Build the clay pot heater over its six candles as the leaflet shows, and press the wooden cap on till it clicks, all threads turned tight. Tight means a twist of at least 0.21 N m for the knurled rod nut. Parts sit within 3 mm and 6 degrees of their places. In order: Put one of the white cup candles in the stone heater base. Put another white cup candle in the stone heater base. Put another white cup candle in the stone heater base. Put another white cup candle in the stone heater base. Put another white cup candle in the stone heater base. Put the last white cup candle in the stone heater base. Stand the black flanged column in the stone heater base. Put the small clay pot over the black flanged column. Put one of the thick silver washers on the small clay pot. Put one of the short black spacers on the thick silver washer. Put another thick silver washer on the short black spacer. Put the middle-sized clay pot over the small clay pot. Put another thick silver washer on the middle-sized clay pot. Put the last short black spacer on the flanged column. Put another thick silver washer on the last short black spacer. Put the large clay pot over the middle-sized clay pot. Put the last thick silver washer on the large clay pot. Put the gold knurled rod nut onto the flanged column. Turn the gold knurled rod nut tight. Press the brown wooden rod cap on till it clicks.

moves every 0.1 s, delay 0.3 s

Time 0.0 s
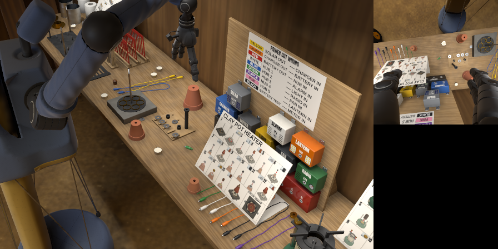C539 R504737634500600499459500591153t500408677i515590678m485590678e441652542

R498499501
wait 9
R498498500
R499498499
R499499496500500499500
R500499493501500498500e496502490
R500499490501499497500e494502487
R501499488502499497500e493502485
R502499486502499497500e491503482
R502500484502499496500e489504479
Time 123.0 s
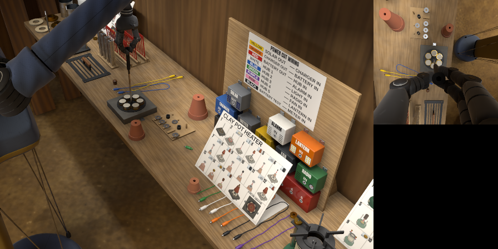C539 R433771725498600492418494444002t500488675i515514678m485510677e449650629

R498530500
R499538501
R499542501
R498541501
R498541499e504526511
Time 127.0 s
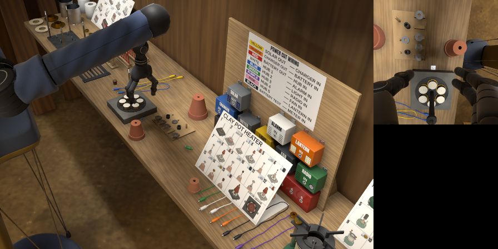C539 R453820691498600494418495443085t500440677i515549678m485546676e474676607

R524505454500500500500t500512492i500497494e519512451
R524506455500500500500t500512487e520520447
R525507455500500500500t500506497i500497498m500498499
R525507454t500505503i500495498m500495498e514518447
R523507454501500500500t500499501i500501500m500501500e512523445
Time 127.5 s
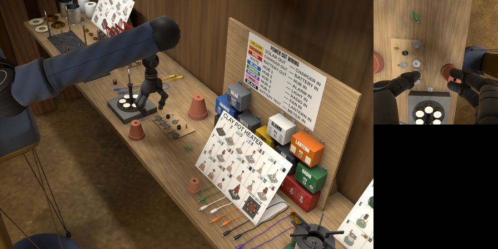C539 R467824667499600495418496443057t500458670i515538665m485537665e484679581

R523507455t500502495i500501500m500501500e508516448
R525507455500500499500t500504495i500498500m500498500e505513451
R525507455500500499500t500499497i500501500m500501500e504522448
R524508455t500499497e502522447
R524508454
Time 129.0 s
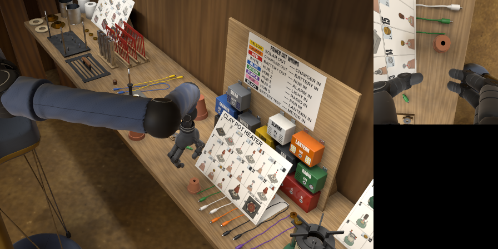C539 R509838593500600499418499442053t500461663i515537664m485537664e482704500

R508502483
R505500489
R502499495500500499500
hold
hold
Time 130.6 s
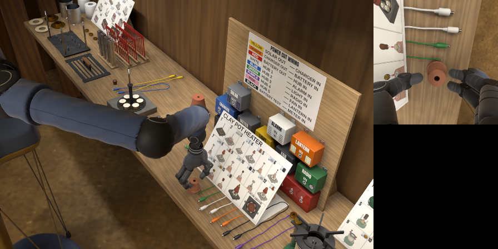C539 R515850579500600500418500442053t500461663i515537664m485537664e479710493

Rt500505495i500495496m500495496
hold
hold
Rt500501499i500497499m500497499
Ri500494500m500495500
Rt500501501m500495500
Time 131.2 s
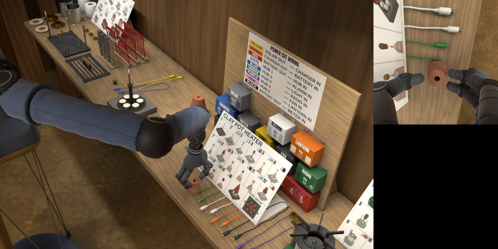C539 R515850580500600500418500442045t500466659i515533661m485533661e479710493

Rt500502501i500495500m500495500
Rt500506500i500494500m500495500
Ri500494500m500495500
Rt500505500i500494500m500495500
Rt500501499i500498499m500499499
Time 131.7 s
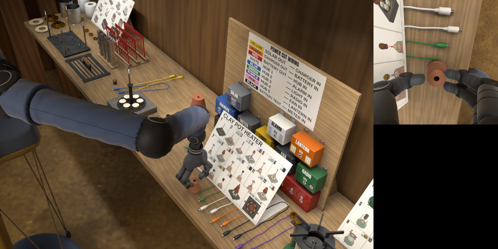C539 R515850580500600500418500442037t500467659i515527660m485527660e479710493

R499499500t500504497i500495497m500496498
Rt500508496i500493496m500494497
Rt500506497i500494497m500495498
R499497501
R499495501
R498492500
R498490500
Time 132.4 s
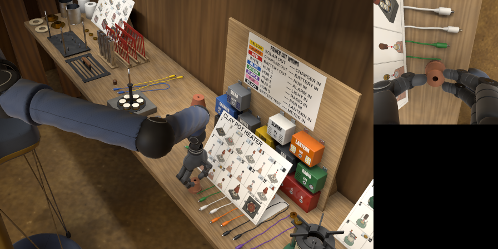C539 R515850580500600500418500442031t500471658i515524661m485524660e479710493

R496489505
R491488513
R485486523t500506498i500494497m500494497
R480483533t500507497i500493497e509493522
R476480539t500508497m500493497e510490526
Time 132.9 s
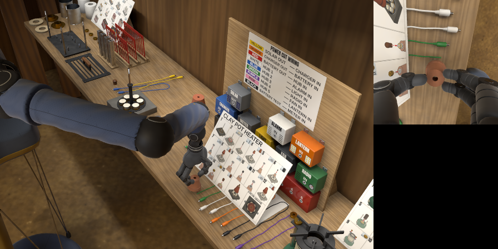C539 R513846582500600500418500442031t500471658i515524660m485524660e479709493

R475477542e511490531
R473476543t500510497i500491497m500491497
R472475544t500510496
R472477543
R473475544e508487536
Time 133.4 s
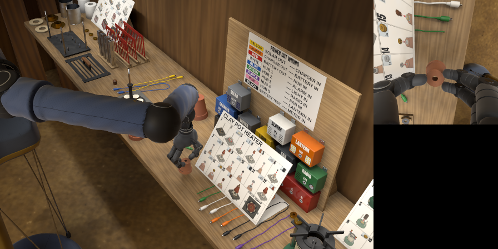C539 R502835603501600500418501442031t500471659i515523660m485524660e484703507

R473475543
R473474544
R472475544
R472476543499500501500e504487543
R472475544e502482544
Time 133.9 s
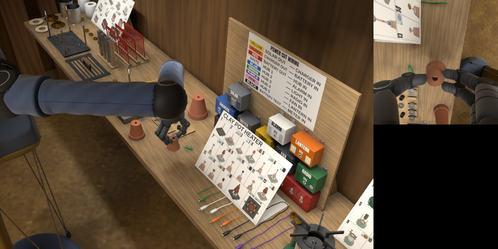C539 R488823626500600500418500442031t500470659i515523661m485523661e489697527

R472475543e498471546
R471474543e496471546
R472474543e496481542
R473475543e496488539
R473475543e493485542
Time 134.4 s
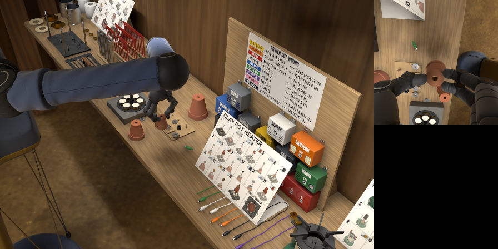C539 R473810649500600499418499442031t500470659i515523661m485523661e489685552

R473475544e487472546
R472476544e485472545
R472475544e486482542
R473476543e487489539
R474477544e486491540
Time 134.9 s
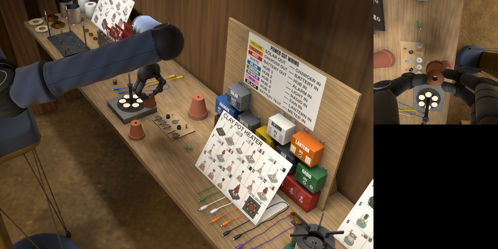C539 R459798673500600499418499442031t500470659i515523661m485523661e483672576

R473478544e485492540
R473479545e481489542
R473480546e473478544
R472481547500501501500e471479544
R472484547e474490543
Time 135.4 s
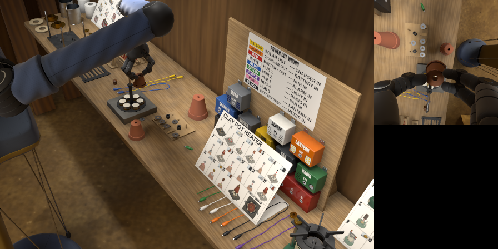C539 R446786697499600499418499442031t500470659i515523661m485523661e474665599

R474488546e477499541
R476493545e477504540
R478498540e478506537
R481503533
R486505524
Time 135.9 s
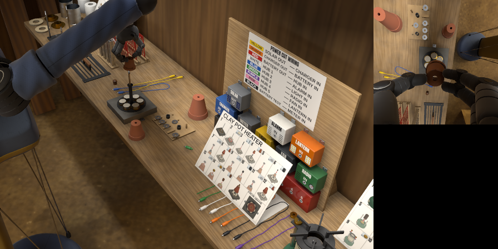C539 R432779722498600498418497443030t500470659i515523661m485523661e459659623

R491505514
R494502507
hold
R498499500
hold
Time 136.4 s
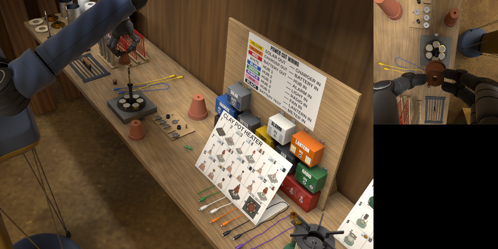C539 R426781734498600498418498443030t500470659i515523661m485523661e452662633

hold
hold
R504502489
R510505479500500499500
R512513477501500496500
R509521482502500494500
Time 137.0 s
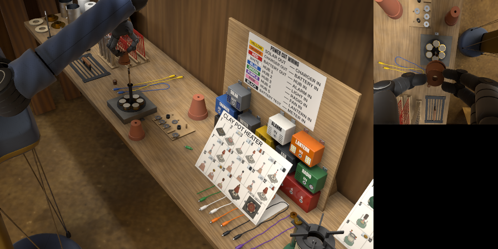C539 R426782733498600499418498443030t500470659i515523661m485523661e453662632

R503526490502500495500
R499524498
R498519501
R498513500e500508505
R499508499
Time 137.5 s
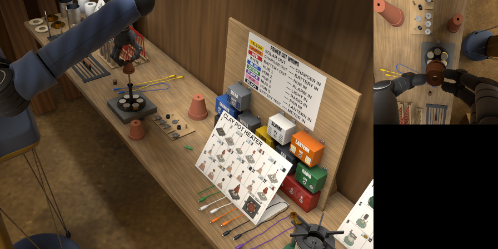C539 R431792724505600501418505443030t500470659i515523661m485523661e459667628

R499507499
R498512500
R498518501
R499527501
R499536500
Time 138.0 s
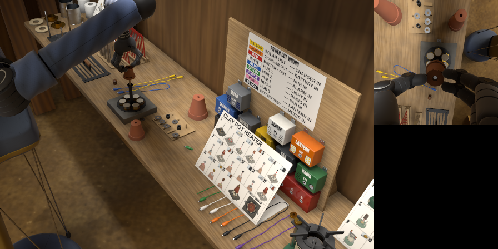C539 R432799724505600501418505443030t500470659i515523661m485523661e459670629

R498540500
R498537500e500526511
R498524500
R498510500
hold
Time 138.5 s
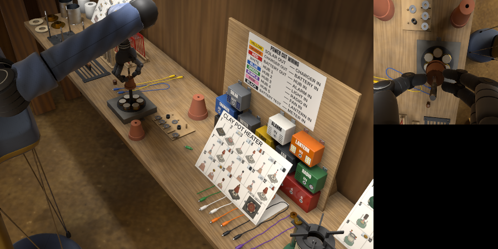C539 R431817724505600501418504443030t500470659i515523661m485523661e460683634

hold
hold
hold
hold
R498500500t500505498i500496498m500495498
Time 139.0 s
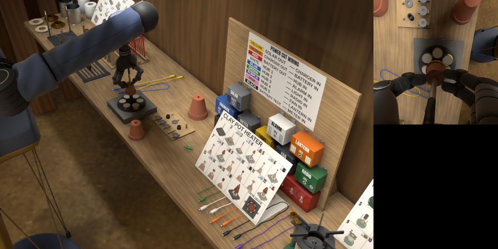C539 R431822724505600501418505443030t500470659i515523661m485523661e461684634

Rt500501500i500499500m500499500
Rt500498500i500502500m500502500
Rt500497500i500503500m500503500
Rt500495500i500505500m500505500
hold
Rt500498500i500504500m500504500
Rt500502500
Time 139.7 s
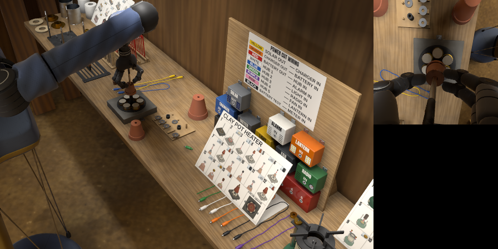C539 R431822724505600501418505443036t500468659i515526661m485526661e461685634

R499496500i500502499
R499493500t500503499i500500499
R498489500m500500499
R498484500t500501500
R502484494499499500500
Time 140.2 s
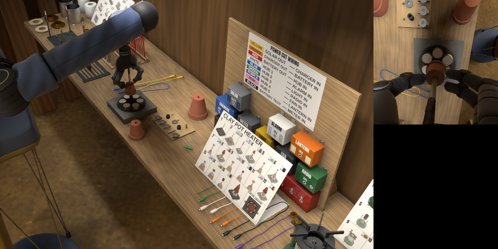C539 R432821724505600501418505443039t500468659i515530660m485530661e461684634

R508489482499497500500
R515500472500493501500
R523513467500488501500e519502472
R528525471499485501500e516508478
R530532479499484501500e514515484
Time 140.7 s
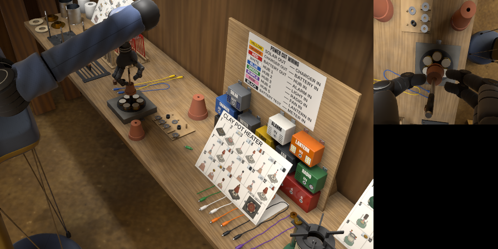C539 R435816718505600501421504439038t500469659i515529660m485530660e465680626

R530536486499485502500e512520489
R532536490499486501500
R532534491500487501500
R532532489500488501500
R530527489500491500500
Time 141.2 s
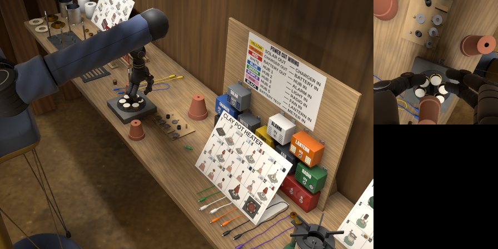C539 R452833707501600501441501419038t500469659i515529660m485530660e471686618

R524521491500495500500e510528490
R516514494500498500500e510528489
R510510495
R505504498
R501501499500500499500
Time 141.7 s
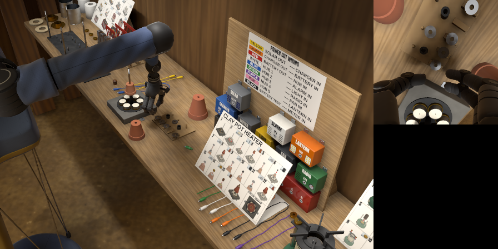C539 R466848701499600500453500412038t500469659i515529660m485530660e476698613

hold
hold
R498502501500505500500t500504500i500496500m500496500
R499507501500510500500t500502499i500498499m500499500
R499509501500511500500t500503500i500497500m500497500
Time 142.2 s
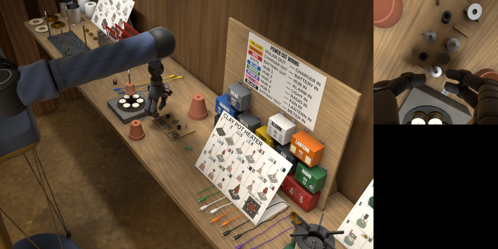C539 R468849701500600500453500412038t500469659i515529660m485530660e477700612

R500509501500511500500t500502499i500498500
R499511501t500505498i500496499m500496499
R499513500t500500499i500499500m500499500
R498511500500500499500t500503499i500497499m500497499
R498508500t500498502i500501501m500500501
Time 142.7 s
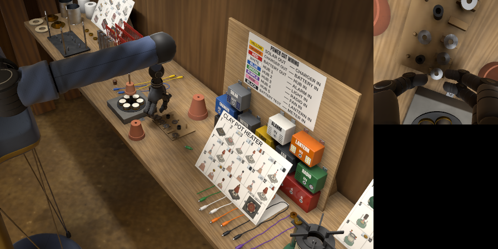C539 R469854701500600500439500421030t500473658i515525660m485526660e478706612

R498503500
R499500500m500501501
hold
Rm500501501
Rt500505500i500496500m500497501
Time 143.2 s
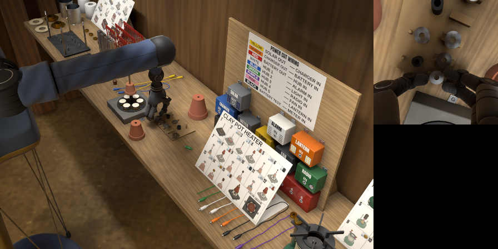C539 R468858701500600500439500421029t500473659i515525660m485525660e477709613

Ri500495500m500495500
Rt500505500i500495500
Rt500503500i500495500m500495500
Rt500498500i500499500m500500501
Rt500500499i500498499m500499500
Rt500501498i500498498m500499499
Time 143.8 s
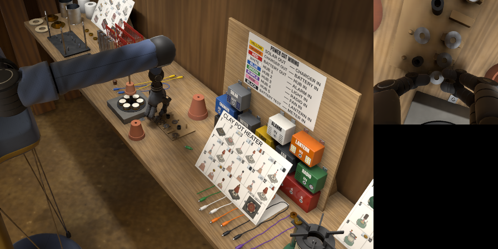C539 R469858701500600500439500421021t500477659i515521661m485520660e477709613

R499497500t500503499i500497499m500497499
R499494500t500503499i500497499
R499489500m500498499
R497485501m500498499
R493479503e498488502
R489473506e497483503
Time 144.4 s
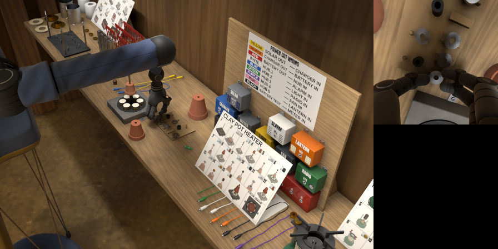C539 R469856701500600500439500421021t500477658i515520660m485520660e478707613

R485464510e495481506
R481456512e494476506
R480451512500502500500e493474506
R479450511499503501500e493473504
R479449511499504501500e492474505
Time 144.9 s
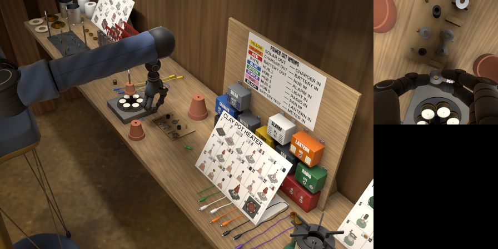C539 R463840705501600500439501421021t500477659i515520660m485520660e476696613

R478449512500505500500e491474506
R477451512500506500500e490474506
R476451512499506501500
R475452514499507500500
R473454516499509500500
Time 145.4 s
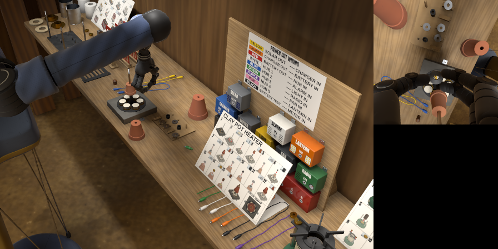C539 R452814711500600501432501426021t500477659i515520660m485520660e472680615

R471460519499510500500
R470468522500509500500
R472481523500508500500
R476492521500506501500e486500522
R482498516500504501500e489501517
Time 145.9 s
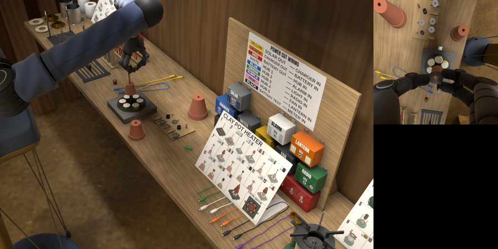C539 R438791720501600500422501438021t500477659i515520660m485520660e464670621

R489500510500502500500e493504512
R494500503
hold
R498499500
hold
